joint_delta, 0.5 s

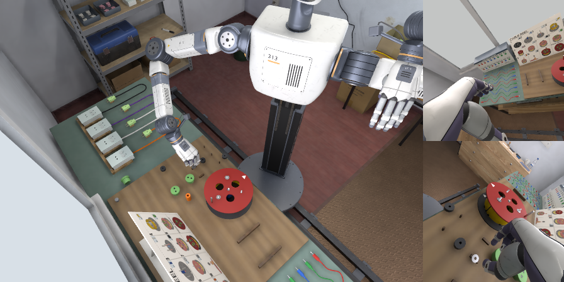R joints 25 71 -61 105 99 -40 -65, 381 -288 90, 0 0 -100, 23 97 0, 18, tips 15 24 125, 15 70 125, 6 44 74, -10 40 66, -22 39 59. L joints 129 88 -58 143 119 -110 60, 249 300 569, 0 0 -100, -100 0 0, 96, tips 15 12 123, 21 -106 124, 4 -106 125, -13 -107 122, -28 -104 102. Torso joints 826. Base. Camera 908 164 1177, -49 -32 -81, -46 89 -7

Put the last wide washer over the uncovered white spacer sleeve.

R486469471441522533441499t500500500i500500500m500500500r500500499l500501499 L500499500499500499500500 B500500500
